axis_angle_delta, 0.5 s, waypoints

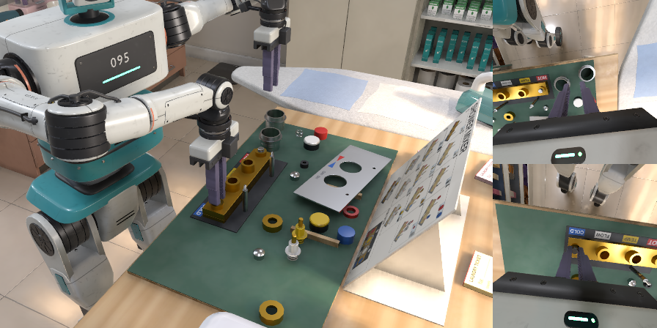R 362 46 69, 0 0 -100, -20 98 0, 14. L 246 408 172, 0 0 -100, -21 98 0, 26. Base. Camera 944 -594 762, -50 65 -57, 79 62 0

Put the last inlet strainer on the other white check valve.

right position: 0.0 0.0 -0.4; rotation: 0.90 -0.02 0.44 0.1; gripper: 2.6
base: 0.0 0.0 0.0
